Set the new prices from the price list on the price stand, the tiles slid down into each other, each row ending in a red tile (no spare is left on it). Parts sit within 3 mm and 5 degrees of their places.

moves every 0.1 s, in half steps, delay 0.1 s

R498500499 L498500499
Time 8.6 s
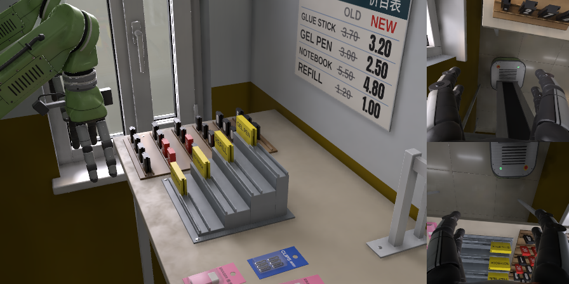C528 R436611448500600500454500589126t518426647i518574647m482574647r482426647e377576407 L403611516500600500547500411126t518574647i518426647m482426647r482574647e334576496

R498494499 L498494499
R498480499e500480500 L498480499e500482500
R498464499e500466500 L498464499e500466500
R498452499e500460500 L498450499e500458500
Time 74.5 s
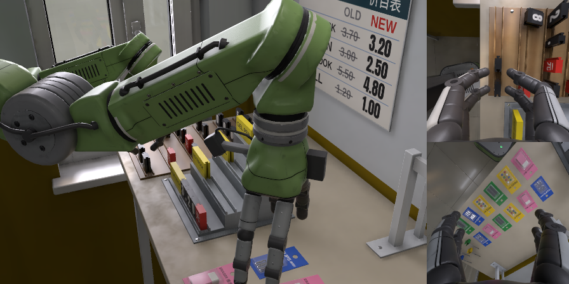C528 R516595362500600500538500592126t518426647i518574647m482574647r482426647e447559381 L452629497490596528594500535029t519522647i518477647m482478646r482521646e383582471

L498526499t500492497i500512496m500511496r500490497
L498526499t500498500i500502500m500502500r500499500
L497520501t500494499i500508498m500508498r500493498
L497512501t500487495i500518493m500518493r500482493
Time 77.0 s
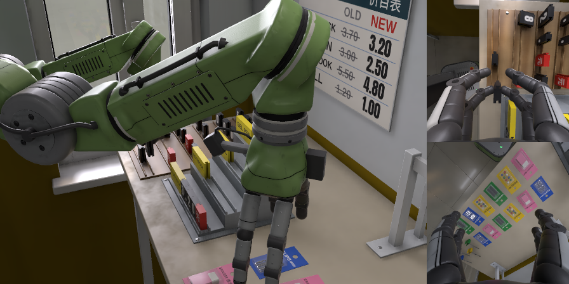C528 R516594362500600500538500592126t518426647i518574647m482574647r482426647e447559381 L457621493490596528594499535024t519520647i518480647m482488646r482512646e386579471

L578464439
L583480435
L583490435
L582494434
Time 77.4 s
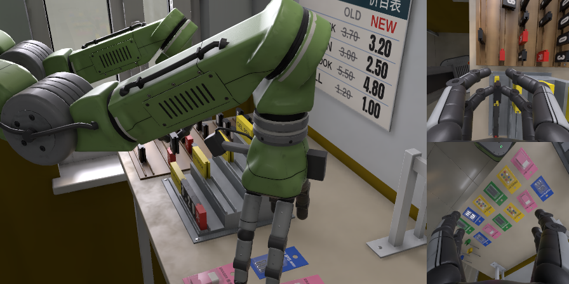C528 R516595362500600500538500592126t518426647i518574647m482574647r482426647e447559381 L474614480489595528594500535024t519520647i518480647m482488646r482512646e403571468

L578494436
L563494448
L543496464
L522498481
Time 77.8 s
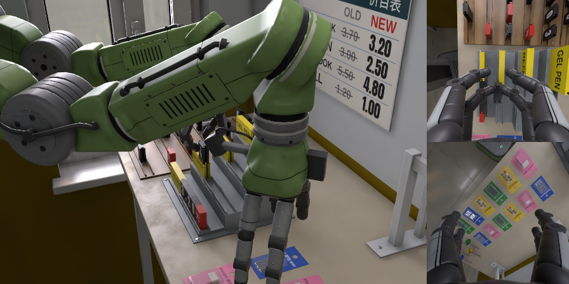C528 R516595362500600500538500592126t518426647i518574647m482574647r482426647e446559381 L491613467489595528593501535024t519520647i518480647m482488646r482512646e422564461

L508500491
hold
hold
hold
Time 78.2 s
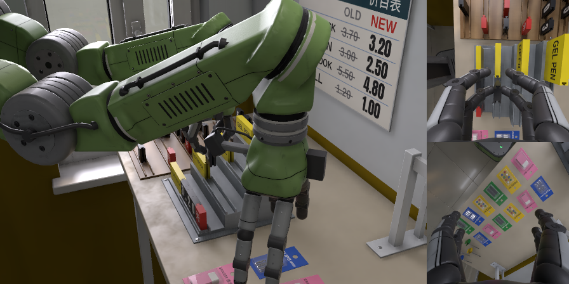C528 R516594362500600500538500592126t518426647i518574647m482574647r482426647e446559381 L492613466490595528594500535024t519520647i518480647m482488646r482512646e423564461

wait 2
L496500502
L496502507
L494504508497498501500
L493506510
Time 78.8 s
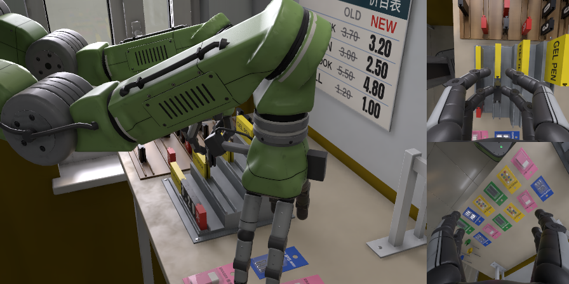C528 R516595362500600500538500592126t518426647i518574647m482574647r482426647e446559381 L492614466490596528594500535024t519520647i518480647m482488646r482512646e423564461

L494506508
L495506504
L496504502
L496504502
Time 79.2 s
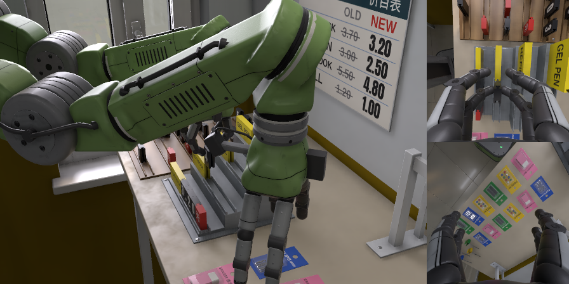C528 R516595362500600500538500592126t518426647i518574647m482574647r482426647e446559381 L492616468489596526593501536024t519520647i518480647m482488646r482512646e422565462

L496504502
L497506501
L497506501
L497506501
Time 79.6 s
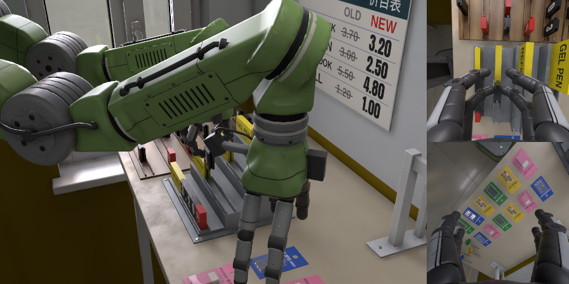C528 R516595362500600500538500592126t518426647i518574647m482574647r482426647e446559381 L492617468489596526593501536024t519520647i518480647m482488646r482512646e422566462

L497508501
L497510501
L497510501
L497510501
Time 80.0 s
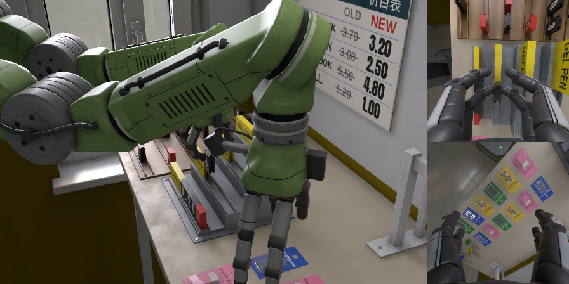C528 R516595362500600500538500592126t518426647i518574647m482574647r482426647e446559381 L492619468489596527593501536024t519520647i518480647m482488646r482512646e422567462

L496510502
L496510502
L497510501
L496510499
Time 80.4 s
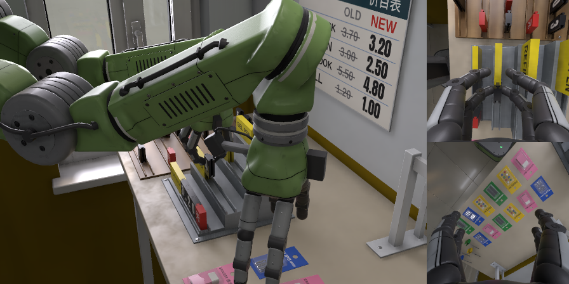C528 R516595362500600500538500592126t518426647i518574647m482574647r482426647e446559381 L492622468489596527593501536024t519520647i518480647m482488646r482512646e422568462

L496510499
L497510501
L497508501
L497508501
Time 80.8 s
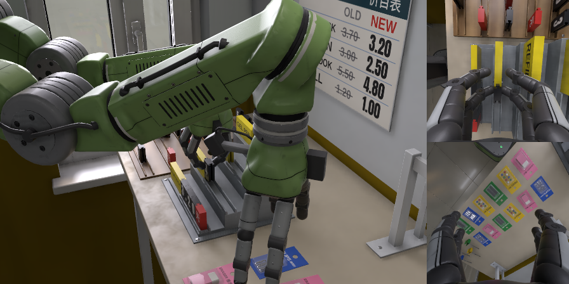C528 R516595362500600500538500592126t518426647i518574647m482574647r482426647e446559381 L491625468489596527593501536024t519520647i518480647m482488646r482512646e422568462

L497510501
L497510501
hold
hold
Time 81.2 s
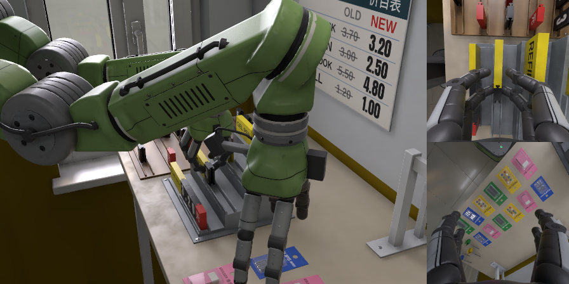C528 R516595362500600500538500592126t518426647i518574647m482574647r482426647e446559381 L492627468489596527593501536024t519520647i518480647m482488646r482512646e422569462

L497500501m500514494r500487494
Lm500506498r500494498
L497496501m500499500r500501500
L497486501t500501500i500499500r500501500
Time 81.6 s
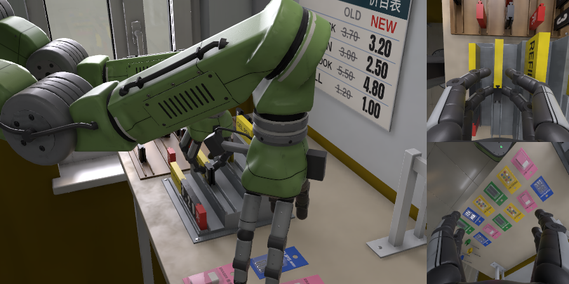C528 R516595362500600500538500592126t518426647i518574647m482574647r482426647e446559381 L491627468489596527593500536024t519520647i518480647m482487646r482513646e422569462

L497462501t500502500i500497500m500498500r500501500
L498440503t500503500i500496500m500498500r500502500
L494426513t500503500m500497500r500503500
L488424526t500501500i500499500
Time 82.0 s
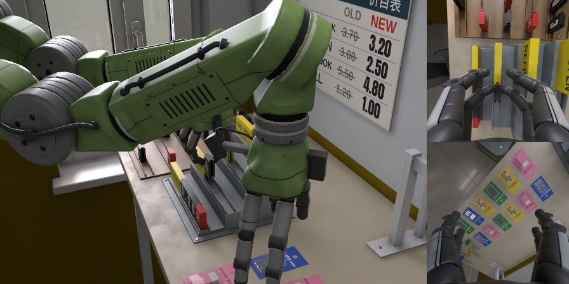C528 R516595362500600500538500592126t518426647i518574647m482574647r482426647e446559381 L492618468490596526593500536029t519523647i518477647m482484646r482515646e422566463

L483446544i500501500m500495500r500506500
L480476563t500499500m500495500
L475504582
L471520591
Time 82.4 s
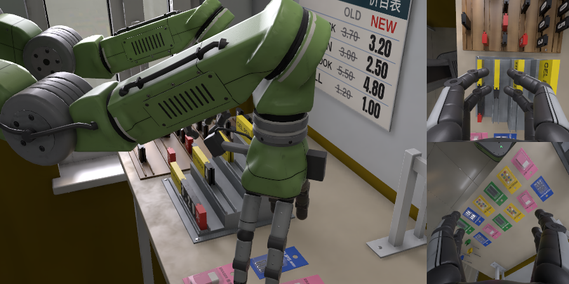C528 R516595362500600500538500592126t518426647i518574647m482574647r482426647e446559381 L488608479490596526593500536029t519523647i518477647m482479646r482521646e418564468

L470528596
L470530593
L470532593
L470534593
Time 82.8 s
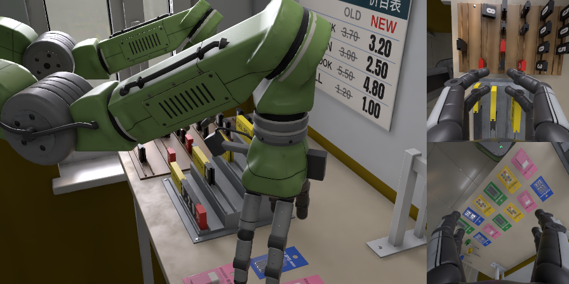C528 R516595362500600500538500592126t518426647i518574647m482574647r482426647e446559381 L483615500489596526593501536029t519523647i518477647m482478646r482522646e413570476

L471536591503502499500
L471536591
L472534589
L472534582501500498500
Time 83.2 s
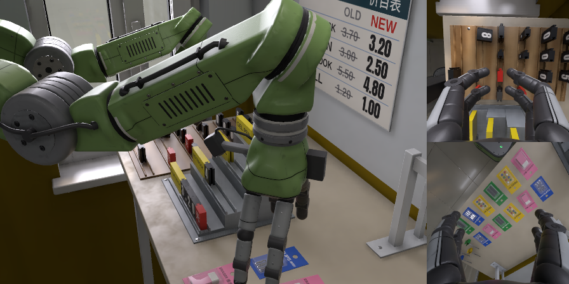C528 R516595362500600500538500592126t518426647i518574647m482574647r482426647e446559381 L477622517489596527594501535029t519523647i518478647m482478646r482522646e410573481

L478530562
L486522543
L492512523
L494506508
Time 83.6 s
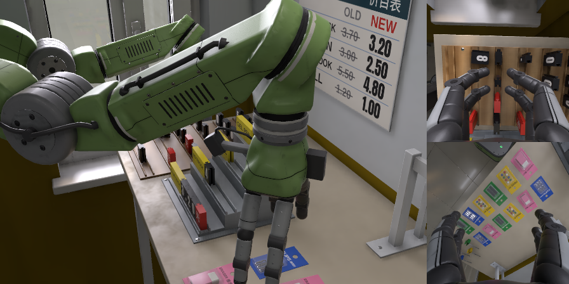C528 R516594362500600500538500592126t518426647i518574647m482574647r482426647e446559381 L473629532489596527593501535029t519523647i518478647m482478646r482522646e408575486

L497502501
hold
hold
hold
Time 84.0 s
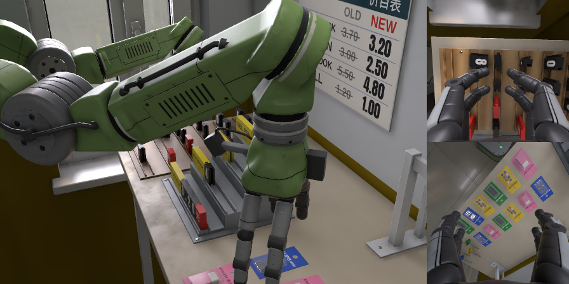C528 R516595362500600500538500592126t518426647i518574647m482574647r482426647e446559381 L473630533490596527594500535029t519523647i518478647m482478646r482522646e408575486

hold
L497514501t500498499i500502499m500501500r500499500
L496528499t500492497i500511497m500510497r500490497
L496528499t500497500i500502500m500501500r500499500
L497520501t500495499i500507498m500507498r500493498
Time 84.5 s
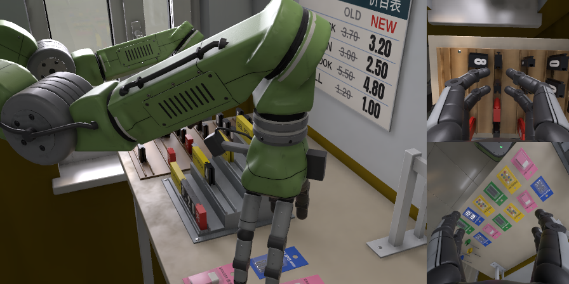C528 R516595362500600500538500592126t518426647i518574647m482574647r482426647e446559381 L473634532489596527593501535019t519518645i518483645m482483645r482517645e408576486

L497512501t500488495i500517493m500518493r500483493
Lt500502501i500497501m500498501r500503501
Lm500493503r500507503
Lm500492503r500508503
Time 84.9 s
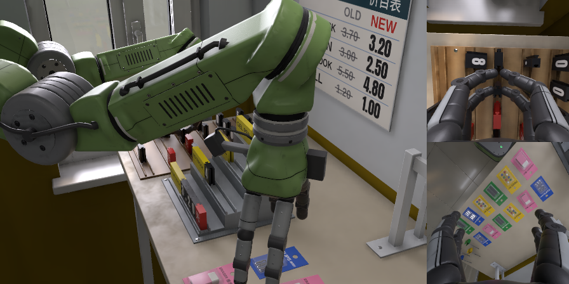C528 R516595362500600500538500592126t518426647i518574647m482574647r482426647e446559381 L473636533489596527594500535010t519514645i518488644m482486645r482515645e408576486

Lm500510500r500490500
Lm500516494r500484494
Lm500517493r500483493
Lm500516493r500484493
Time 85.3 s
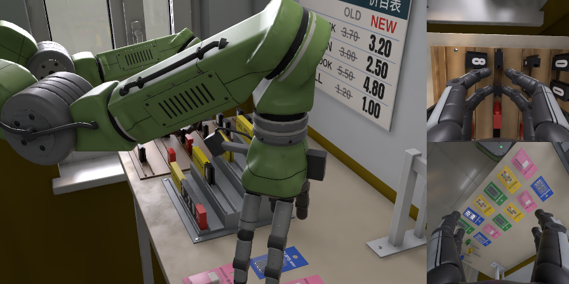C528 R516595362500600500538500592126t518426647i518574647m482574647r482426647e446559381 L473636533490596527594500535022t519519647i518481646m482488646r482513646e408576486

Lm500516493r500484493
Lm500516492r500484492
hold
hold
Lr500484493
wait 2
L497494501
L497484501
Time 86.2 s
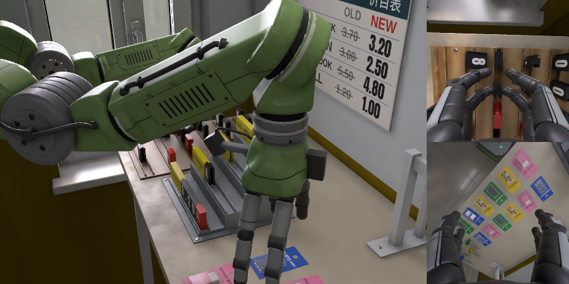C528 R516595362500600500538500592126t518426647i518574647m482574647r482426647e446559381 L473636533490596527594500535022t519519647i518481646m482488645r482513645e408576486

L498462499
L501440496
L503422481
L508414462
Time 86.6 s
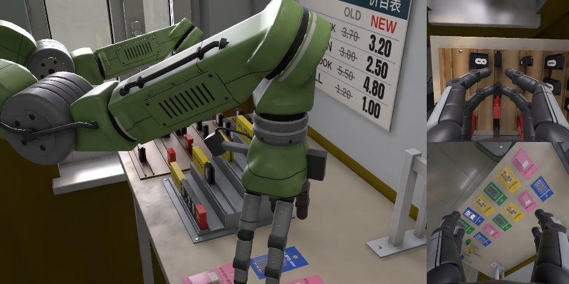C528 R516595362500600500538500592126t518426647i518574647m482574647r482426647e446559381 L473626532490596527594500535023t519519647i518480646m482488645r482513645e408574486

L516426439
L521446421
L525468408
L528486403
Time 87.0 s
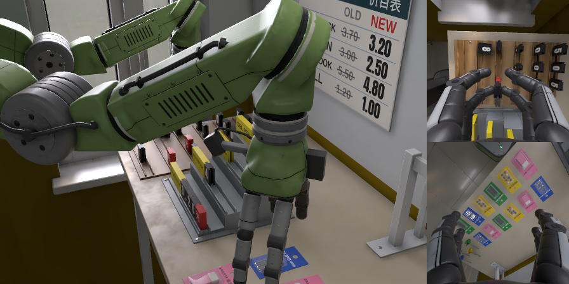C528 R516595362500600500538500592126t518426647i518574647m482574647r482426647e446559381 L477612518490596528594499535023t519519647i518480646m482488645r482513645e411569480

L527496401
L527502401
L526506402
L526504402
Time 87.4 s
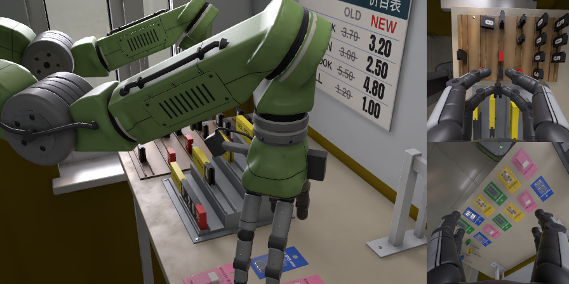C528 R516595362500600500538500592126t518426647i518574647m482574647r482426647e446559381 L484612496489596528594500535023t519519647i518480646m482488645r482513645e416568472

L526504402
L526504402
L527506405
L525504411
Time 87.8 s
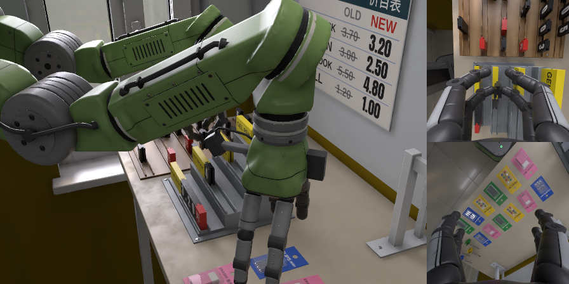C528 R516595362500600500538500592126t518426647i518574647m482574647r482426647e446559381 L490613474489595528593500536023t519519647i518480646m482488645r482513645e422565463

L519502428
L511500450
L505500474
L499500490
